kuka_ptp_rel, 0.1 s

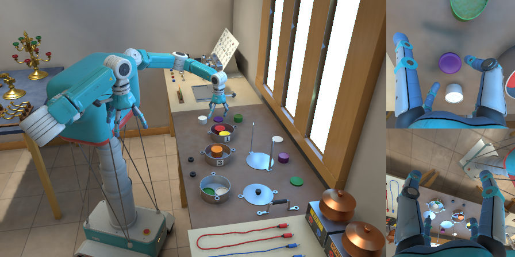R joints 91 86 -49 124 123 -107 -24, 315 -302 1162, 0 0 -100, 0 100 0, 126, tips 0 -73 123, 72 0 123, 0 72 123, -72 0 123. L joints 47 63 -49 86 -105 84 6, 487 415 831, 0 0 -100, 93 -37 0, 70, tips 0 42 123, 90 0 114, 0 -41 123, -95 0 110. Torso joints 438. Base. Camera 845 -1165 1761, -26 80 -54, 96 29 -3

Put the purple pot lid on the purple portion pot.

R: PTP_REL {A1 -0.03, A2 -0.02, A3 -0.02, A4 -0.05, A5 -0.04, A6 -0.01, A7 -0.04}
L: PTP_REL {A1 -0.32, A2 -0.82, A3 -0.41, A4 -1.06, A5 -0.56, A6 -0.76, A7 -0.27}
L: GRIP(69.8)
